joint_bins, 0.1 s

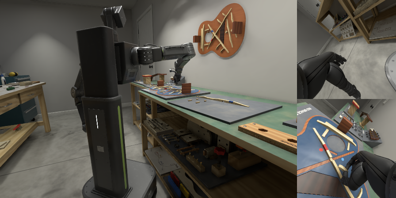R joints 99 46 -116 78 97 -42 5, 628 -262 850, -9 -6 -99, 90 43 -11, 0, tips 15 30 90, 16 47 91, 6 37 54, -9 35 48, -18 35 44. L joints 8 44 -112 79 135 69 -32, 128 289 436, 6 5 -100, -98 -21 -7, 81, tips 13 10 103, 18 -89 104, 3 -90 105, -11 -90 102, -24 -88 86. Torso joints 637. Base. Camera -765 -580 1035, 89 39 -22, 39 -92 -5

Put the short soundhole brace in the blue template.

120 117 135 114 135 124 110 1 128 128 128 128 128 128 128 128 128 128 128 128 128 128 128 128 128 128 128 128 128 128 255 128 128 128 128 128 128 128 128 128 128 128 128 128 128 128 128 128 128 128
